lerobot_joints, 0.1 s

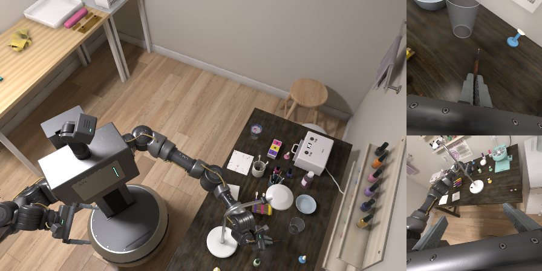R joints 126 45 -57 138 -67 20 -7, 367 -97 450, 41 69 -60, 68 -66 -31, 110. L joints 75 31 -72 42 -59 -56 -40, 742 523 24, 36 61 -70, 86 -51 0, 6. Torso joints 604. Base. Camera 910 42 1583, -46 31 -83, 58 82 -2
{"right_j1.pos": 125.7, "right_j2.pos": 45.0, "right_j3.pos": -56.6, "right_j4.pos": 137.6, "right_j5.pos": -66.8, "right_j6.pos": 19.7, "right_j7.pos": -6.6, "right_grip.pos": 100, "left_j1.pos": 74.6, "left_j2.pos": 30.9, "left_j3.pos": -71.9, "left_j4.pos": 42.1, "left_j5.pos": -58.5, "left_j6.pos": -56.2, "left_j7.pos": -39.9, "left_grip.pos": 6, "t1.pos": 603.9, "forward.pos": 0.0, "left.pos": 0.0, "turn_left.pos": 0.0}

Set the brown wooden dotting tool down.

{"right_j1.pos": 125.6, "right_j2.pos": 45.1, "right_j3.pos": -56.6, "right_j4.pos": 137.6, "right_j5.pos": -66.7, "right_j6.pos": 19.7, "right_j7.pos": -6.6, "right_grip.pos": 100, "left_j1.pos": 73.9, "left_j2.pos": 31.0, "left_j3.pos": -72.3, "left_j4.pos": 41.9, "left_j5.pos": -57.1, "left_j6.pos": -55.4, "left_j7.pos": -40.2, "left_grip.pos": 0, "t1.pos": 603.9, "forward.pos": 0.0, "left.pos": 0.0, "turn_left.pos": 0.0}
